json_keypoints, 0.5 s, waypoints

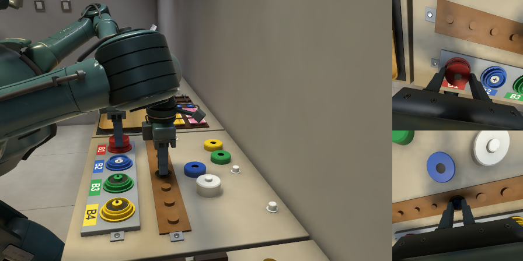R 394 -11 32, 0 0 -100, 0 -100 0, 19. L 291 154 46, -1 0 -100, 0 -100 0, 55. Base. Camera 323 -681 391, 21 91 -37, 98 -21 2
{"right": {"points": [394.4, -11.3, 151.6, 394.0, 8.3, 31.7, 394.0, -30.8, 31.6]}, "left": {"points": [291.8, 154.5, 165.5, 290.8, 116.6, 45.7, 291.1, 191.6, 45.4]}, "base": [0.0, 0.0, 0.000]}

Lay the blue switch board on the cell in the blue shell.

{"right": {"points": [394.9, -11.5, 151.3, 394.1, 4.0, 31.3, 394.1, -27.8, 31.4]}, "left": {"points": [290.8, 153.1, 151.9, 290.7, 121.8, 31.7, 290.6, 185.9, 32.1]}, "base": [0.2, -0.3, 0.000]}
